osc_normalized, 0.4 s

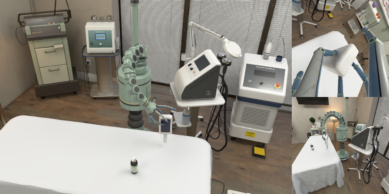R 391 -400 929, 69 17 -71, 24 -97 1, 46, tips 0 -26 196, 107 -35 187, 18 25 197, -18 25 196, -129 -42 172. Camera 770 -2056 2302, -25 79 -56, 95 31 0

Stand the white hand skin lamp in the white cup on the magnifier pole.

[0.114, 0.318, 0.252, 0.010, 0.007, 0.236, 0.66, 0.000, 0.000, 0.000, 0.000, 0.000, 0.000, 0.000, 0.000, 0.000, 0.000, 0.000, 0.000, 0.000, 0.000, 0.000]
